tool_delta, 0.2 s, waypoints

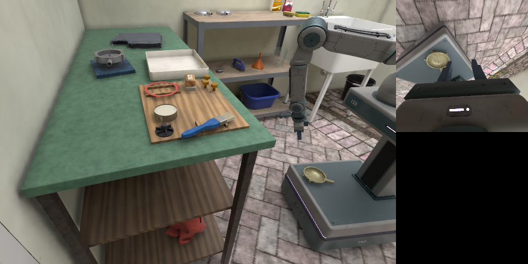R 596 730 971, 37 92 10, 29 -22 93, 45. Base. Camera 1195, 2 60 80, 100 -3 0

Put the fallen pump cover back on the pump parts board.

R484461540513498504500 B500500500
